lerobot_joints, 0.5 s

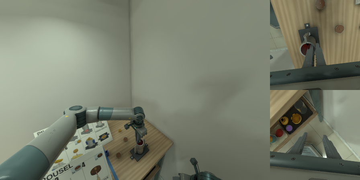R joints 16 59 -59 132 -153 69 76, 407 -259 782, 34 16 -93, -11 -97 -21, 56. L joints 77 17 -94 95 -103 83 -150, 577 9 904, 0 0 -100, 75 66 0, 6. Torso joints 791. Base. Camera 147 4 1547, 89 5 -45, 6 -100 0
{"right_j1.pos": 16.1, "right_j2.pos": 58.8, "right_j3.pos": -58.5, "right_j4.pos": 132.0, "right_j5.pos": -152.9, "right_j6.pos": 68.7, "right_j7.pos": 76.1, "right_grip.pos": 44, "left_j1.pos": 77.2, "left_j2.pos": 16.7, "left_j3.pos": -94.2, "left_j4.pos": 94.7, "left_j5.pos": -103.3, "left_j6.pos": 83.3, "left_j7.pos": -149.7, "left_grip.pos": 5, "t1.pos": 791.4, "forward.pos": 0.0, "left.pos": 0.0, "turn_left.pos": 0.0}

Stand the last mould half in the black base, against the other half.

{"right_j1.pos": 16.1, "right_j2.pos": 58.8, "right_j3.pos": -58.5, "right_j4.pos": 131.9, "right_j5.pos": -152.9, "right_j6.pos": 68.7, "right_j7.pos": 76.1, "right_grip.pos": 44, "left_j1.pos": 77.4, "left_j2.pos": 16.7, "left_j3.pos": -94.0, "left_j4.pos": 94.8, "left_j5.pos": -103.1, "left_j6.pos": 83.5, "left_j7.pos": -149.7, "left_grip.pos": 17, "t1.pos": 791.4, "forward.pos": 0.0, "left.pos": -0.1, "turn_left.pos": 0.0}
